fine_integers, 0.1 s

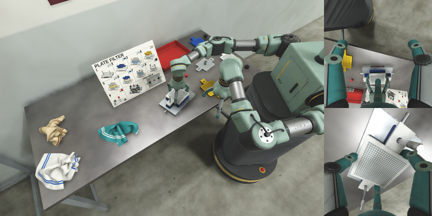R 634 -124 72, -1 -2 -100, -74 67 -1, 113, tips 0 -59 147, 60 29 147, -60 32 147. L 443 56 211, 0 0 -100, 22 98 0, 142, tips 0 82 147, 71 -41 147, -71 -41 147. Base. Camera 705 561 913, 3 -57 -82, -100 2 -5
63371,-12413,7250,12639,-28607,198,11314,0,-5938,14744,5971,2923,14687,-6009,3151,14715,44322,5650,21054,-3455,-31182,-37,14210,0,8201,14656,7110,-4106,14652,-7110,-4105,14652,0,0,0

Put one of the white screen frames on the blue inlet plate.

63325,-12422,6502,12652,-28603,200,9869,0,-4180,14659,2687,1532,14600,-2654,1533,14615,44307,5650,21058,-3455,-31179,-51,14210,0,8202,14656,7110,-4106,14652,-7110,-4105,14652,-3,-4,1
